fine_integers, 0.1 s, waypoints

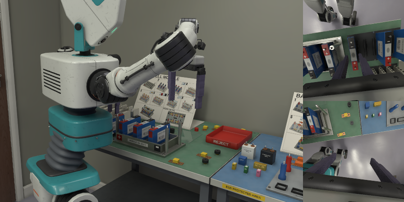R 297 -325 1128, 0 0 -100, 0 -100 0, 128. L 339 240 953, 0 0 -100, -29 96 0, 38. Base. Camera -478 -1123 1399, 60 76 -24, 79 -61 3
29650,-32477,112821,-31415,4,-1,12800,33875,23955,95263,-4665,31064,18,3779,0,0,0

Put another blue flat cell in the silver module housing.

29652,-32475,112829,-31418,3,1,12800,33875,23954,94663,-4571,31087,43,3779,-8,17,3
